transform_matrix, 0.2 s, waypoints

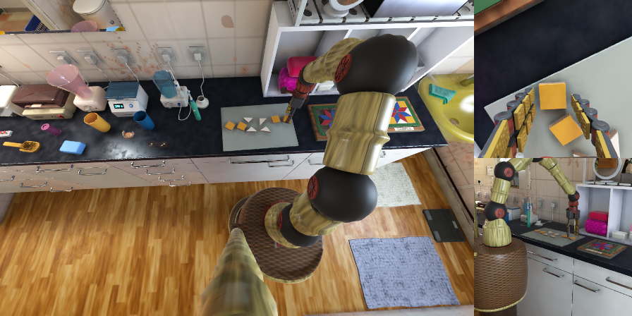R 610 -52 51, 0 0 -100, -97 23 0, 57. Camera 34 196 812, 36 3 -93, 9 -100 0
matrix: -0.231 -0.973 0.000 0.610 -0.973 0.231 -0.001 -0.052 0.001 0.000 -1.000 0.051; gripper: 0.057

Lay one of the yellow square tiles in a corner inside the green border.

matrix: -0.235 -0.972 0.000 0.611 -0.972 0.235 -0.001 -0.052 0.002 0.000 -1.000 0.042
